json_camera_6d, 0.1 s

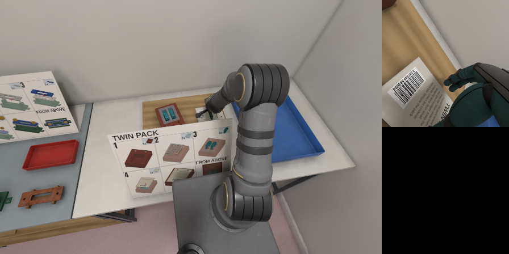R 96 -84 858, 17 50 85, -16 -84 52, 76, tips 12 -5 104, 17 84 105, 4 83 106. Base. Head -10 57. Camera 731, 0 -54 -84
{"arm": {"position": [0.096, -0.084, 0.858], "rotation": [-0.972, 0.228, 0.059, -0.165, -0.838, 0.520], "gripper": 0.076, "thumb": [0.012, -0.005, 0.104], "index": [0.017, 0.084, 0.105], "middle": [0.004, 0.083, 0.106]}, "base": [0.000, 0.000, 0.000], "head": [-0.170, 1.001]}

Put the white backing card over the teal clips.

{"arm": {"position": [0.096, -0.084, 0.859], "rotation": [-0.972, 0.229, 0.059, -0.166, -0.838, 0.520], "gripper": 0.080, "thumb": [0.012, -0.017, 0.100], "index": [0.017, 0.094, 0.101], "middle": [0.004, 0.091, 0.103]}, "base": [0.000, 0.000, 0.000], "head": [-0.169, 0.999]}
